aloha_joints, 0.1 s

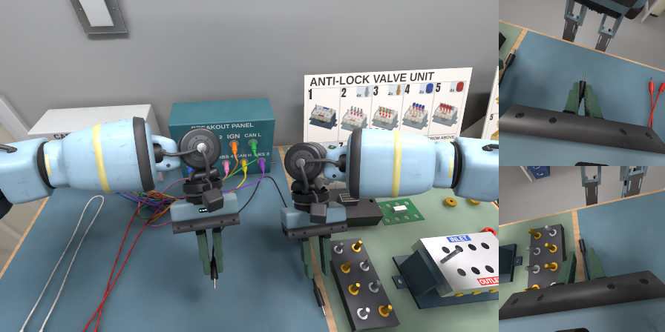R joints 111 25 -105 93 -61 96 -123, 369 -129 52, -66 -11 -74, -15 99 -1, 23. L joints 108 25 -95 95 -57 90 -103, 363 64 86, -66 -12 -74, -16 99 -1, 11. Torso joints 408. Base. Head 0 46. Camera 194 0 514, 70 0 -72, 0 -100 0
[1.880, 0.436, -1.660, 1.657, -1.002, 1.573, -1.794, 0.10, 1.933, 0.444, -1.832, 1.618, -1.060, 1.677, -2.153, 0.21, 0.408, 0.000, 0.000, 0.000, 0.000, 0.800]

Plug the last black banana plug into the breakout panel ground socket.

[1.880, 0.436, -1.660, 1.657, -1.002, 1.572, -1.794, 0.00, 1.917, 0.458, -1.840, 1.655, -1.076, 1.653, -2.135, 0.21, 0.408, 0.000, 0.000, 0.000, 0.000, 0.799]
